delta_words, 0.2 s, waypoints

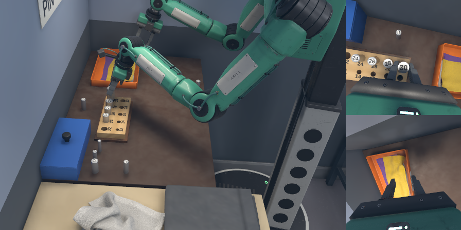R -78 774 1594, -31 95 0, 95 31 1, 45. L -176 814 1234, -38 93 1, -1 -1 100, 29. Base. Camera 899, 5 60 80, 100 -8 0

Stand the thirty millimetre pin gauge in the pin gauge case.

R near 1 tipaway 0 L down 3 tipaway 0 close 10 B500500500
